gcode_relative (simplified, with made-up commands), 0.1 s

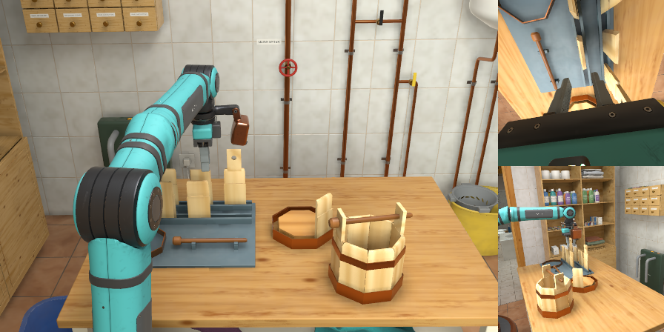R 749 -51 196, 0 -1 -100, 99 12 0, 35. Camera -487 -275 829, 89 8 -46, 8 -100 -2

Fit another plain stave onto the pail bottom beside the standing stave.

G91 G1 X-0.1 Y3.1 Z-7.5 A0.0 B-0.1 C-0.7 S34.7
